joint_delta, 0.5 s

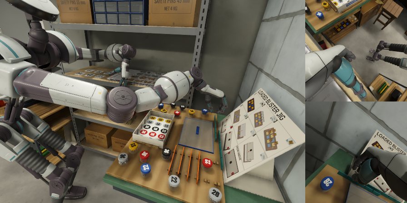R joints 102 4 -63 53 15 -76 65, 1046 17 937, 21 -8 -97, 91 -34 22, 14, tips 21 41 153, 33 75 154, 9 76 155. L joints 57 77 -22 130 105 -104 20, 383 348 984, -73 14 -67, -51 53 68, 119, tips 21 14 152, 30 -130 154, 6 -130 154. Torso joints 409. Base. Camera 645 -735 1352, 3 90 -44, 100 -2 4

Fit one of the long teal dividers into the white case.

R518445505402499537489499t500500500i500500500m500500500 L499501501500501502500500 B500500500
